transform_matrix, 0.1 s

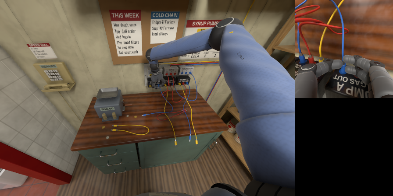R 948 -241 1032, 17 -26 -95, 3 97 -26, 2, tips 0 -15 159, 15 7 160, -15 14 161. Base. Camera 142 -16 1602, 75 -10 -65, -13 -99 0
matrix: -0.985 0.034 0.168 0.948 -0.011 0.966 -0.260 -0.241 -0.171 -0.258 -0.951 1.032; gripper: 0.002; thumb: 0.000 -0.015 0.159; index: 0.015 0.007 0.160; middle: -0.015 0.014 0.161
base: 0.000 0.000 0.000

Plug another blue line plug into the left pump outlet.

matrix: -0.986 0.034 0.166 0.948 -0.010 0.966 -0.260 -0.241 -0.169 -0.258 -0.951 1.032; gripper: 0.000; thumb: 0.000 0.001 0.148; index: 0.015 -0.004 0.153; middle: -0.015 -0.001 0.152
